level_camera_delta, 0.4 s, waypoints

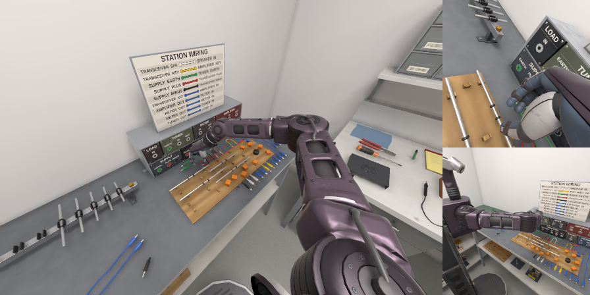R -99 474 426, -3 99 -12, -97 0 22, 19, tips 13 24 105, 20 55 105, 5 55 105, -8 34 55, -18 33 50. Base. Head -28 42. Camera 1459, 0 67 74, 100 0 0

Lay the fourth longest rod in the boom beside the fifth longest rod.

R499500499500500500499t500501500i500500500m500500501r500500499l501500499 B477447430 E501500
